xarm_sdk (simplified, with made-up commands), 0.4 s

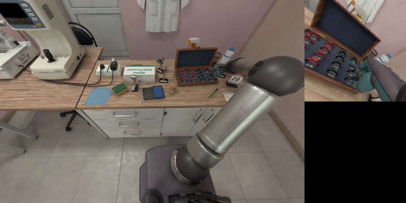R 604 -327 62, 11 -1 -99, 99 -9 11, 1, tips 15 35 125, 16 59 126, 7 42 70, -10 41 61, -22 41 55. Base. Head -3 54. Camera 15 148 606, 58 -3 -81, -5 -100 0
arm.set_servo_cartesian([604.1, -326.5, 61.7, 173.7, 0.1, 85.1])
arm.set_gripper_position(6)
arm.move_thumb(15.0, 34.7, 124.6)
arm.move_index(16.3, 59.3, 126.0)
arm.move_middle(6.5, 41.5, 70.4)
arm.move_ring(-9.6, 41.3, 61.1)
arm.move_little(-21.6, 40.7, 55.3)
base.move(0.0, 0.0, 0.0)
head.move(-3.0, 54.4)

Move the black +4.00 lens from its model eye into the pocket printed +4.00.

arm.set_servo_cartesian([611.6, -340.9, 122.3, 173.8, 0.1, 79.0])
arm.set_gripper_position(13)
arm.move_thumb(15.0, 35.0, 124.7)
arm.move_index(16.2, 58.6, 126.0)
arm.move_middle(6.5, 42.4, 73.4)
arm.move_ring(-10.0, 41.3, 63.9)
arm.move_little(-21.7, 40.7, 58.4)
base.move(0.1, -0.1, 0.0)
